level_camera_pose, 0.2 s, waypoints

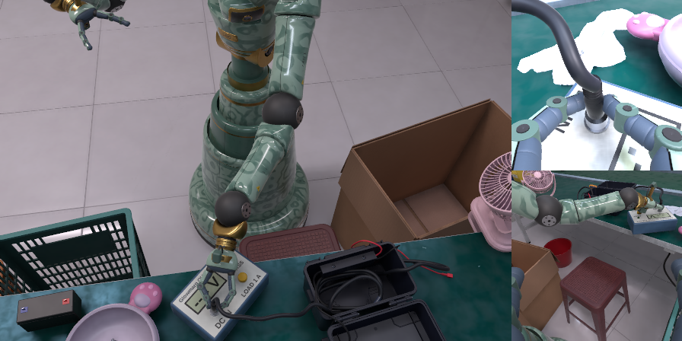R -302 582 789, 75 24 -62, -64 3 -77, 83, tips 0 -50 96, 0 49 97. L -67 775 289, -18 39 -91, -97 9 23, 6, tips 0 7 95, 0 -9 96. Camera 850, 1 80 60, 100 -1 0
R424646447575524438436503423083t500500500i500500500 L483694322482539409403509523006t500500500i500500500

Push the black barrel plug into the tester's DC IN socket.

L483694323482539410403509523013t500504500i500495500
